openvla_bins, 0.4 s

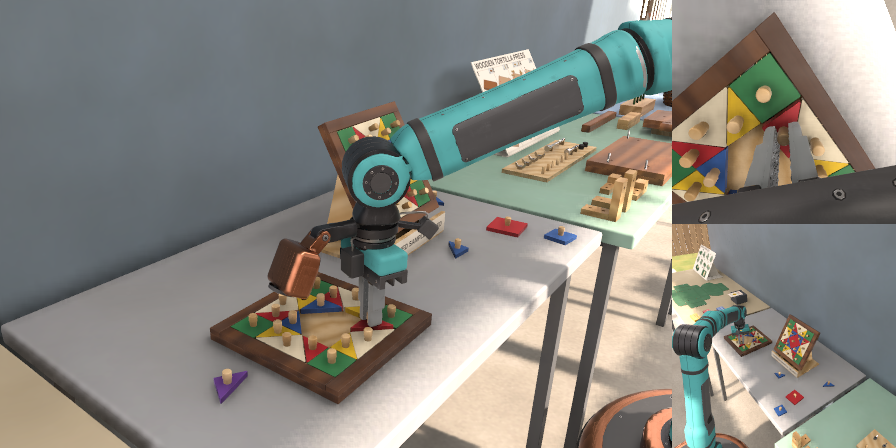R 52 135 920, 0 92 39, 49 34 -80, 12. Base. Camera 526, 1 -92 -39

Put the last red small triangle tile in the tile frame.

129 131 128 128 128 128 0 128 128 128
